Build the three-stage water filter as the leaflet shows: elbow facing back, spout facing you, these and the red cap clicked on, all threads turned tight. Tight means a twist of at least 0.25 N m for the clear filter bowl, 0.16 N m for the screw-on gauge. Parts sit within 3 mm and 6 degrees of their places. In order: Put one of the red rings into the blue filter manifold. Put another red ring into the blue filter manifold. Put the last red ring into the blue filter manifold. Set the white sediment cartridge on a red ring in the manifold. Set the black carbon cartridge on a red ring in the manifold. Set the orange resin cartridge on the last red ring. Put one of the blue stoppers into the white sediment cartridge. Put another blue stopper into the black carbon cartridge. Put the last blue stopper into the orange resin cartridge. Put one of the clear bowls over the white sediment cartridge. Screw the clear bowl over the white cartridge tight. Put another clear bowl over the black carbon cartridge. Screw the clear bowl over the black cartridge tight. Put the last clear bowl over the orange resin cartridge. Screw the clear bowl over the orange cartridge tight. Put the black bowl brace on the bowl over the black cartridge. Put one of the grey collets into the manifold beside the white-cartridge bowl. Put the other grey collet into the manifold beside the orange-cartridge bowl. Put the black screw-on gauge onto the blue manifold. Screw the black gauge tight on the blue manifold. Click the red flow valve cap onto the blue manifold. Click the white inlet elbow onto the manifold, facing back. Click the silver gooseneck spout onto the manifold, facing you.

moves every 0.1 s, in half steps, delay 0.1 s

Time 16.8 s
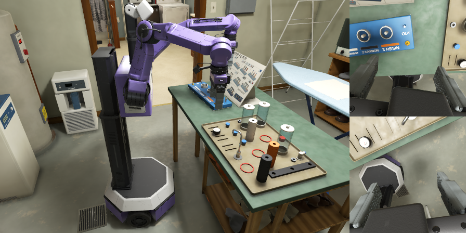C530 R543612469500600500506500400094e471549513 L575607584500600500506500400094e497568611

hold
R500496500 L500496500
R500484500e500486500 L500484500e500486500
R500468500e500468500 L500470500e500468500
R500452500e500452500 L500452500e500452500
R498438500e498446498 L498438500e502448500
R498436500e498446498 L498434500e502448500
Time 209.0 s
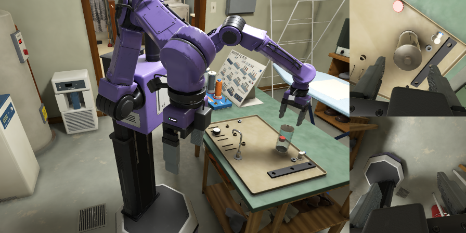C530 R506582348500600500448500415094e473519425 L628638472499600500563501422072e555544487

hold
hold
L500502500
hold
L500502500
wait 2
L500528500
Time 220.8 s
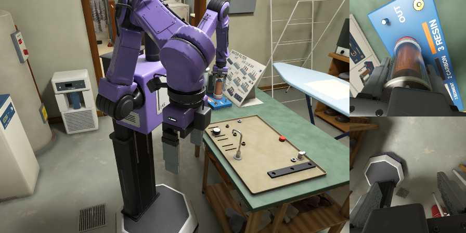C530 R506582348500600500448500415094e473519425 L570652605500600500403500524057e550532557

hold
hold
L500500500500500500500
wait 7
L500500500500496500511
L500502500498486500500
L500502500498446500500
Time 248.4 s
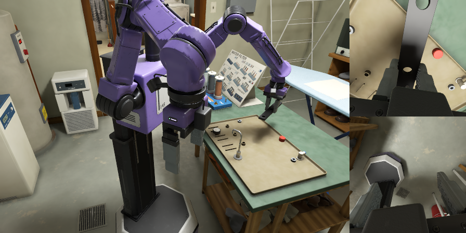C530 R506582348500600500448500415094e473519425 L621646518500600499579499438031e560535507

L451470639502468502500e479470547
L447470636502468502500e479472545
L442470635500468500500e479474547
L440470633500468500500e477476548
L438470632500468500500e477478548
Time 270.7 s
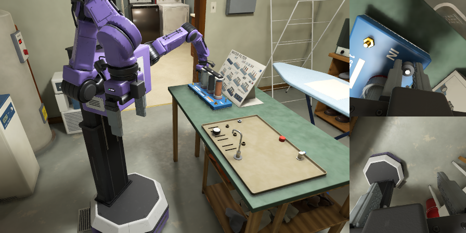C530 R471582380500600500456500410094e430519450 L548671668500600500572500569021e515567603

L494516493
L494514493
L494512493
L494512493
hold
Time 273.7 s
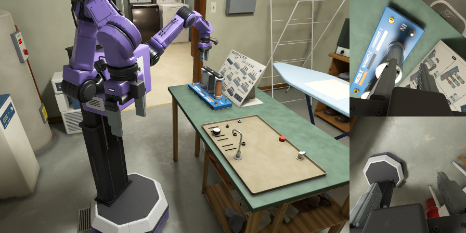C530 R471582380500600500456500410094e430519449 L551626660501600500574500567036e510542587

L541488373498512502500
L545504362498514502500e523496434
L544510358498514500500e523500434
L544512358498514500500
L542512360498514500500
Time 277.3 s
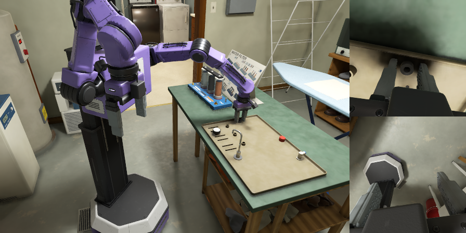C530 R471582379500600500456500410094e428518454 L593681540500600500595500532036e526573529

hold
hold
hold
L496500501500500500464
hold
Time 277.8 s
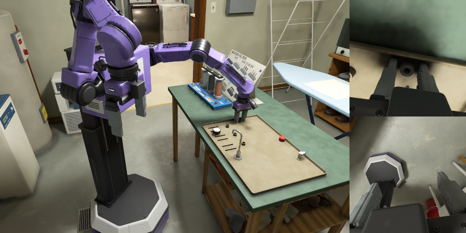C530 R471582379500600500456500410094e428518454 L593681540500600500595500532035e526573529

hold
hold
L495480503500504498500
L494446509500514498500
L491424526500534498500
L489428545500560500500
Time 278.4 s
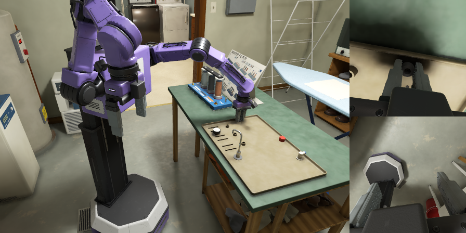C530 R471582379500600500456500410094e428518454 L593676541501600500596499528021e524568530

L485446564500584502500
L483466575500598502500
L482476579500606500500
L480480582500608500500e510482555
L478478580500608500500
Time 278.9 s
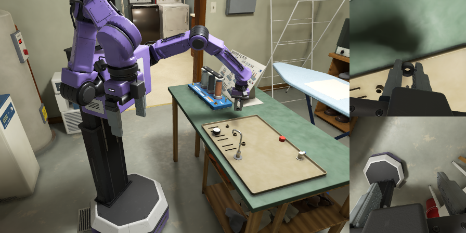C530 R471582379500600500456500410094e428518454 L591667553500600499596499473021e524559538

L476478579502608500500
L476480579502610500500
L476480579502610500500
L476482579500610500500
L474486579500610502500
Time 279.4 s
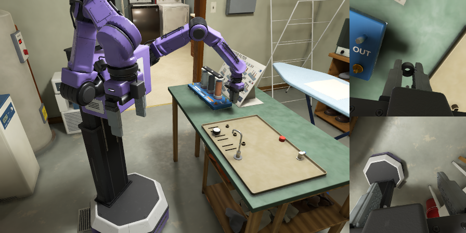C530 R471582379500600500456500410094e428518454 L587663569501600500549499413021e524552551

L473492575500608500500
L472502571502604500500
L474510563502590500500
L480518549502570500500
L486516532500548500500
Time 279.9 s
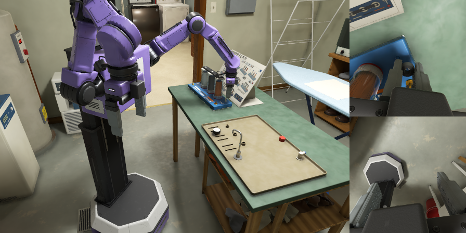C530 R471582379500600500456500410094e428518454 L582662586500600500470500405021e521548570

L491510516
L495504507
hold
hold
hold
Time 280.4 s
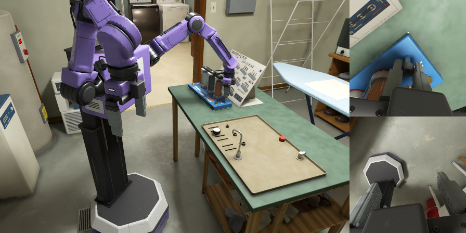C530 R471582379500600500456500410094e428518454 L581664589500600500456500410021e521549573

hold
hold
L494500499
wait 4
L496502501
L498508500502500500500e515520483
L498512500e519524482
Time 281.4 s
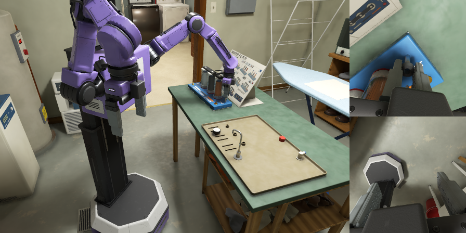C530 R471582379500600500456500410094e428518454 L580664589500600500456500410021e521549573

L498514500
L498514498
L498514498
L498514500
L498514500
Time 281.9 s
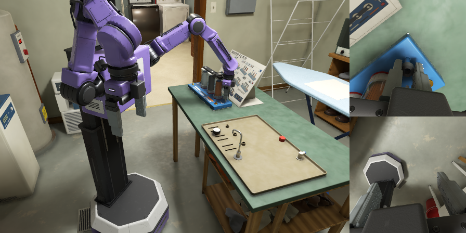C530 R471582379500600500456500410094e428519454 L581667589500600500456500410021e522551572

L496516501
L496516501
L496516501
L496514501
L496514499
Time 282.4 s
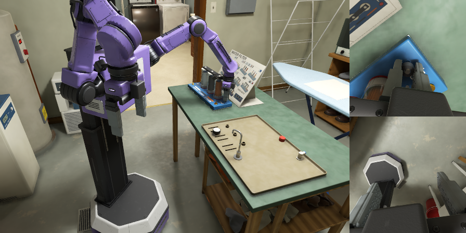C530 R471582379500600500456500410094e428519454 L581670589500600500456500410021e524553572

L496514499
L496514501
L496514501
L496512501
L498508500
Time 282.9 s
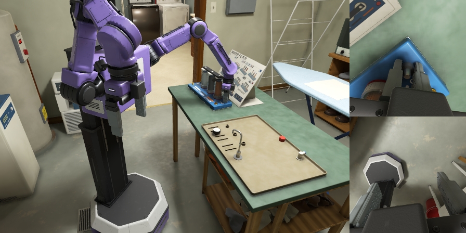C530 R471582379500600500456500410094e428518454 L581673589500600500456500410021e524555572

hold
hold
hold
hold
L496502501500500500535
hold
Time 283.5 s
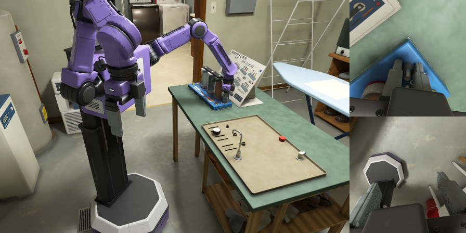C530 R471582379500600500456500410094e428518454 L581674589500600500456500410021e525556572

hold
hold
L495480495
L494442489500498500500
L488414474500494500500
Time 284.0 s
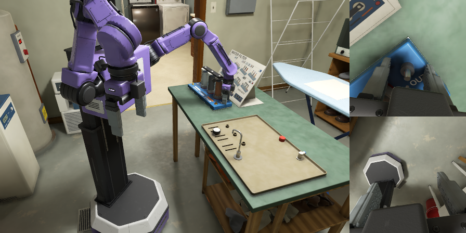C530 R471582379500600500456500410094e428519454 L581672589500600500456500410056e524553572

L480408451500490500500
L469432423500484500500
L462468396500478500500
L456498376500472500500
L454514369500470500500
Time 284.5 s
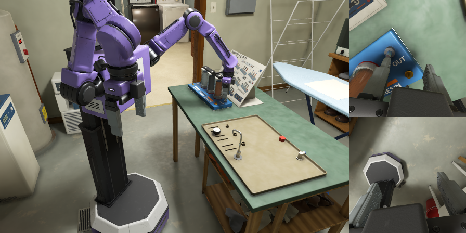C530 R471582379500600500456500410094e428519454 L576659575500600500465500406056e517541560

L452518367500470500500
L451520365498470500500
L451520365498472500500
L451520365498472500500e485516399
L452520367500472500500
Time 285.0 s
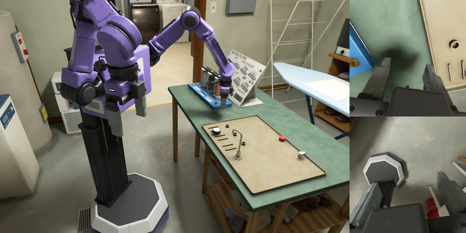C530 R471582379500600500456500410094e428518454 L567662547500600500486500401056e513540541

L451520365500470500500
L452520367498470500500
L453520373498472500500
L458518388498476500500
L465514411498482500500e485526450
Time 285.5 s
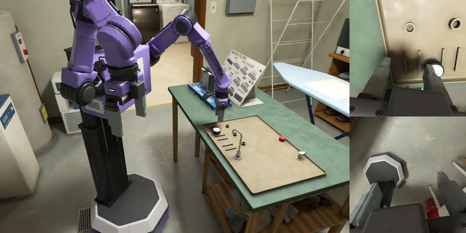C530 R471582379500600500456500410094e428518455 L558666522500600501506500400056e507542526

L475510440498488500500e496520472
L487506468e506516489
Le509514496
hold
hold
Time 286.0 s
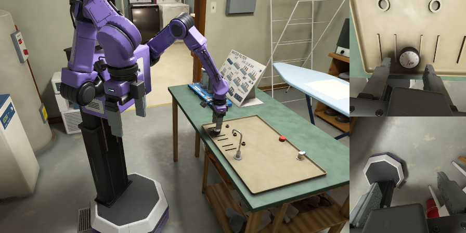C530 R471582379500600500456500410094e428518454 L554668509500600500515500401056e504544520

hold
L498526498e527526502
L498550498e539542502
L498560498500498500500e543550499
L498550500
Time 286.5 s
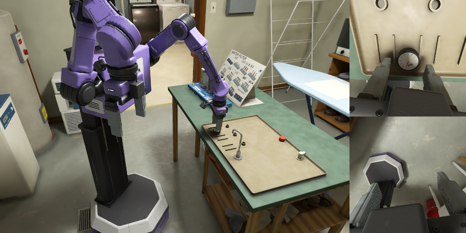C530 R471582379500600500456500410094e428518454 L554671509500600500514500401056e506546520

L498530500
L496514501
hold
hold
hold
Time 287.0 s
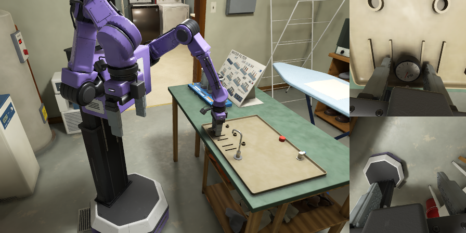C530 R471582379500600500456500410094e428519454 L554677509500600500515500401056e510550520

hold
hold
L496500501500500500460
L496500501500500500460
L498500500500500500460
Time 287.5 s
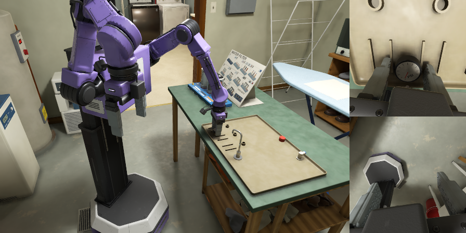C530 R471582379500600500456500410094e428519454 L554678509500600500515500401041e510550520

L498500500500500500490
L500480510500498498490
L503446526500492498490
L509422551500484498500
L513416581500474500500
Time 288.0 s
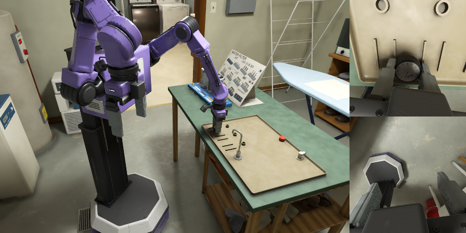C530 R471582379500600500456500410094e428519454 L555673511501600500517500402040e508547521

L516424605500468502500
L517432619500464502500
L516436625500462502500
L513438628500462500500
L507438631500462500500
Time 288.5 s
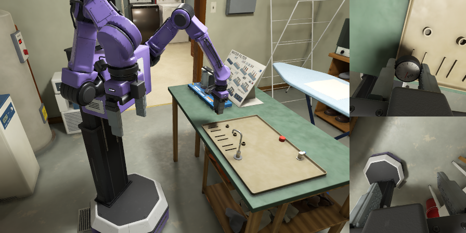C530 R471582379500600500456500410094e428519454 L559657533500600499540499408040e505536533

L505438632502462500500
L502438635502462500500
L500438635502462502500e495486536
L494438636502462502500e495488534
L491436635502460500500e497490533
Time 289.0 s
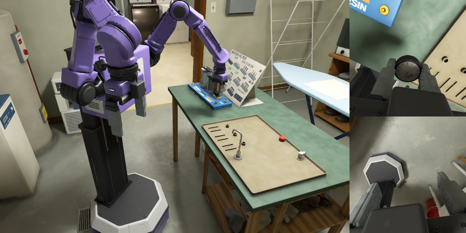C530 R471582379500600500456500410094e428518454 L560643563500600499566499424040e500528547

L488436635502460500500e498492537
L484438638500462500500e500496539
L481442641500462500500e504500540
L477450644502460500500e509504543
L471462645502460502500
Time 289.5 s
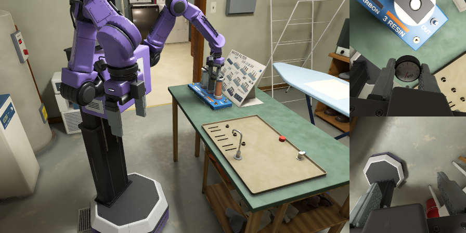C530 R471582379500600500456500410094e428518454 L557631589500600498582499443040e497525555

L465472646502458502500
L461478647502458500500
L455480648502458500500
L451482647502458500500
L447482646502458500500e531530549
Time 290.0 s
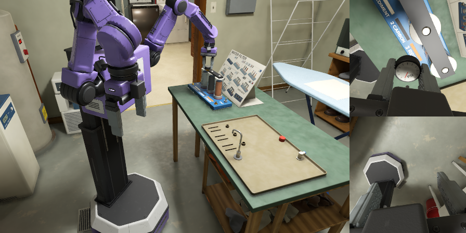C530 R471582379500600500456500410094e428518454 L549625622500600499596499473040e498526570

L442482643502458500500e532534546
L439482639502458500500
L436488632502460502500e528538553
L436498624502462502500e530542553
L446528601502468500500e531546551
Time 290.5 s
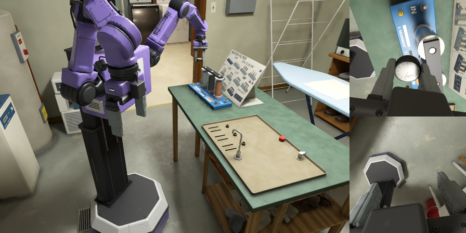C530 R471582379500600500456500410094e428519454 L539622648500600499600500500040e501531580

L461570569502478500500
L476610540502486500500
L486634521
L490640510502496500500
L491638504
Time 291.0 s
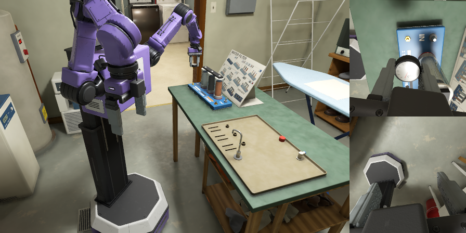C530 R471581380501600500456500410094e428518454 L532643661500600499599500514040e507543594

L492622502502498500500
L495598497
L497564495
L498532492
hold
